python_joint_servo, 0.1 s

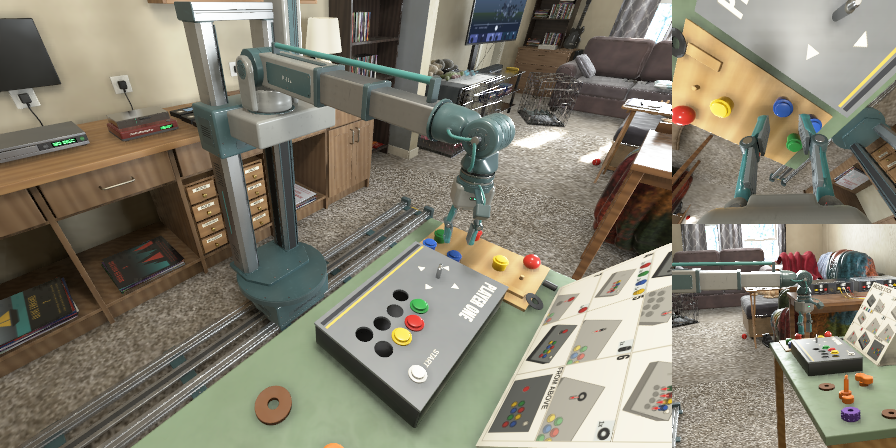R joints 5 88 149 149 0 -88 49, 804 -67 86, 0 -1 -100, -81 -59 1, 38. Torso joints 648. Base. Camera 1004 -672 513, -57 60 -57, 72 69 1
arm.servo_j([0.087, 1.538, 0.149, 0.149, -0.007, -1.541, 0.851])
arm.gripper.move(0.038)
torso.move(0.648)
base.move(0.000, 0.000, 0.000)

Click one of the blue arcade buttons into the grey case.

arm.servo_j([0.088, 1.526, 0.149, 0.149, -0.004, -1.529, 0.850])
